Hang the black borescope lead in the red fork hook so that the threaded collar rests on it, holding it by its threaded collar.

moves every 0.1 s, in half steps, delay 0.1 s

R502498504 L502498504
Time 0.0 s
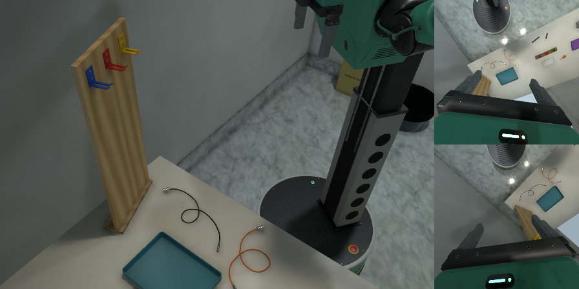C544 R479614530501600500529499404110e509571618 L552613448500600500528500404110e638556409

L502508498502500504500
L503522488505500507500
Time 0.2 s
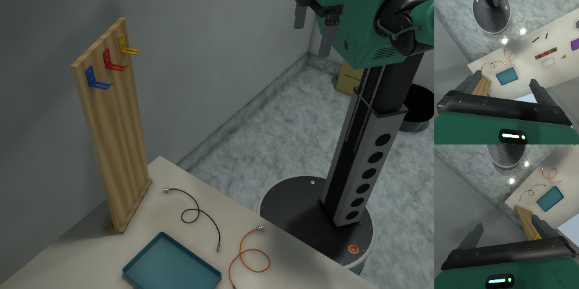C544 R479614530501600500529499404110e509571618 L552614448499600501528501404110e638557409

L503542473510500513500
R504498500 L502560464514500518500
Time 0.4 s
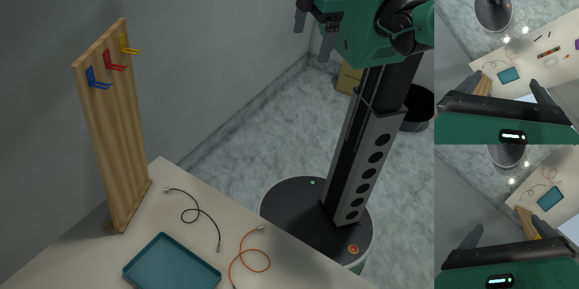C544 R479614530501600500529499404110e509571618 L552618445495600504528505404110e641562405

L501576458517500524500
L499588458519498526500
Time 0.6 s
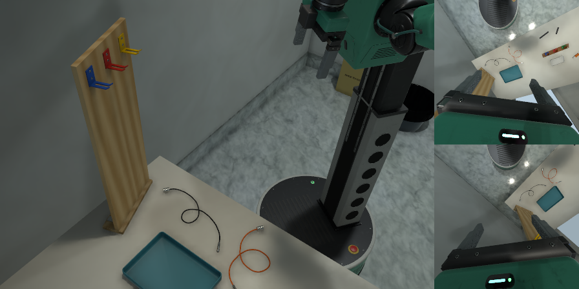C544 R479614530501600500529499404110e509571618 L552626441487599510527514405110e645574398

L494596463519498528500
L489600471517498528500
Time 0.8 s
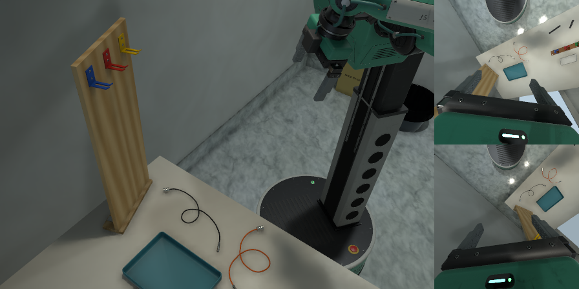C544 R480614529501600500529500404110e509571618 L551636436477596518526524406110e650590391

L482602484515500526500
L477602495513500525500
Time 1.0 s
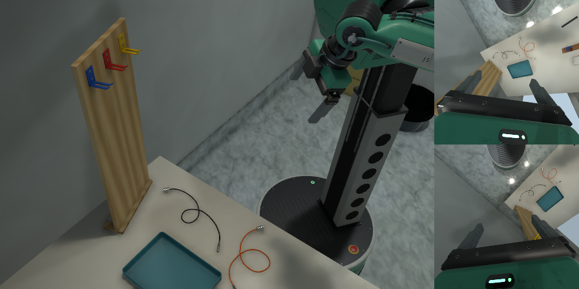C544 R480614530501600500529500404110e509571618 L549650433465590525523534409110e653611386

L470602506513498521500e496676497
L463602514510498519500
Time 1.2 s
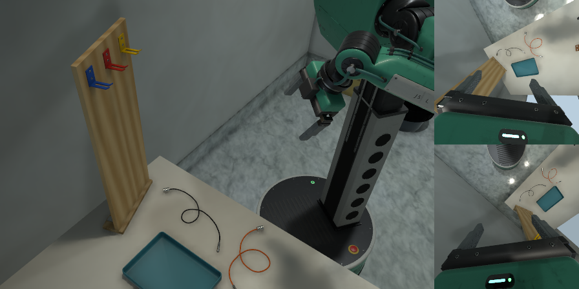C544 R479614529501600500529500404110e509571618 L545660434458586529521540411110e652633386

L462598523506498515500e491572509
L457592531504498514500e477586509
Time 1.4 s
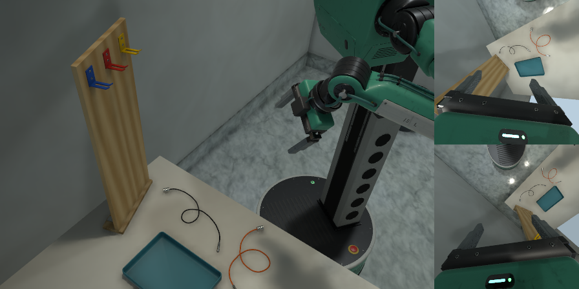C544 R479614530501600500529500404110e509571618 L541669435455584530519542411110e652641387

L450586536503498512500e457600515
L444584541501498508500
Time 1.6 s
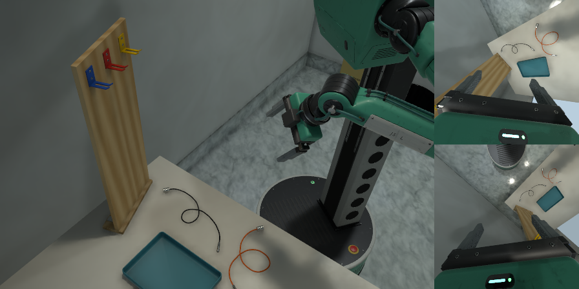C544 R480614530501600500529499404110e509571618 L536678439451581531518544412110e648651388

L441580545499498506500
L439576550
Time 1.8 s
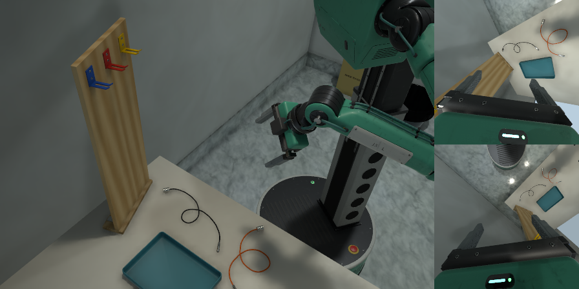C544 R479614529501600500529500404110e509571618 L528689445448580531517545412110e641663391

L439572550496500502500
L438572552494500501500
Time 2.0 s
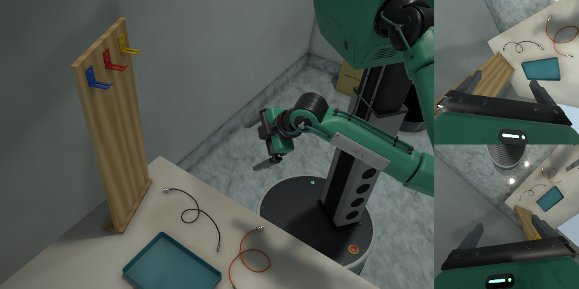C544 R479614530501600500529500404110e509571618 L523694448448580531517545412110e634673395

L436570552492498499500
L436568552492498499500
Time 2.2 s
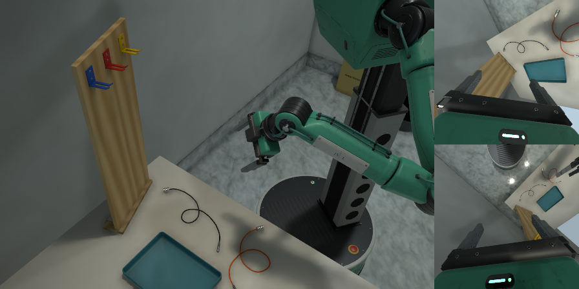C544 R479614530501600500529500404110e509571618 L516702454448581528517542411110e626681400

L433566550492500499500
L433566550490500497500
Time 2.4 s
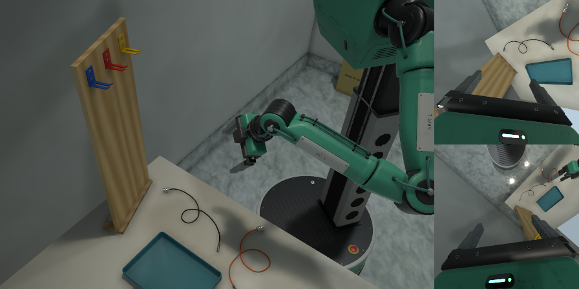C544 R479614530501600500529500404110e509571618 L506711460449582526517539410110e618688406

L433566550489498495500
L433566550489498495500
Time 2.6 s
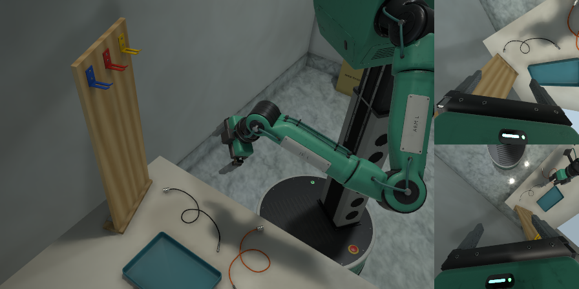C544 R479614530501600500529500404110e509571618 L501716464450583523518536409110e610693412

L435568548489500495500
L435568546487500495500
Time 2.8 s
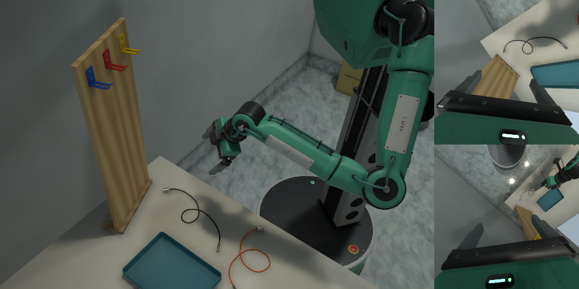C544 R479614530501600500529500404110e509571618 L494724470452585520519533407110e602696418

L435568544485500494500
L435568542485500492500
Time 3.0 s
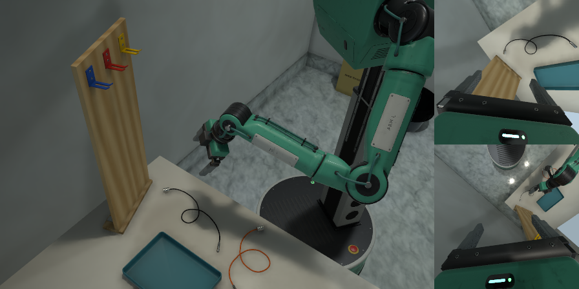C544 R479614530501600500529500404110e509571618 L484733476454588515519526405110e594699425

L436572540485500492500
L438574538485500492500
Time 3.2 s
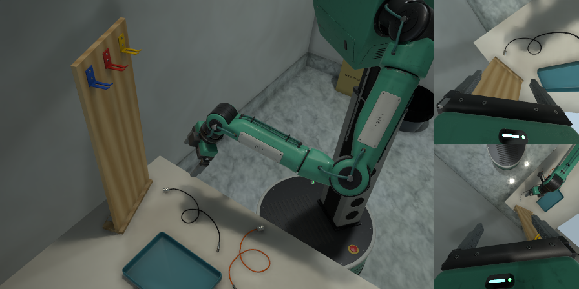C544 R479614530501600500529500404110e509571618 L479739479457589512520522405110e586700432

L442578535483500492500
L445580531481500492500
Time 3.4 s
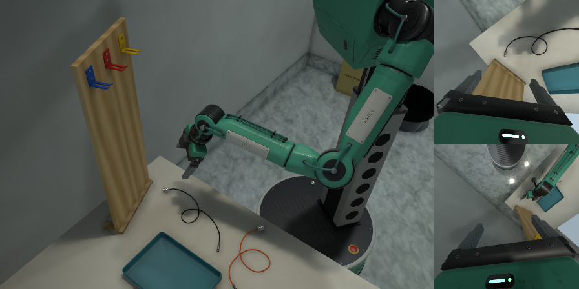C544 R479614530501600500529500404110e509571618 L471749484460592505520514403110e579700440

L454578524481500492500
L464572516483500492500
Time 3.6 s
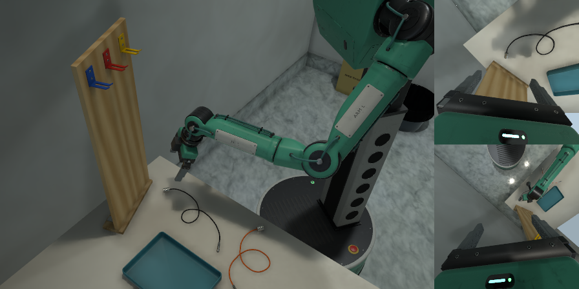C544 R479614530501600500529499404110e509571618 L467756487463593501520509402110e573700448

L477558509487500493500
L486544504489500495500
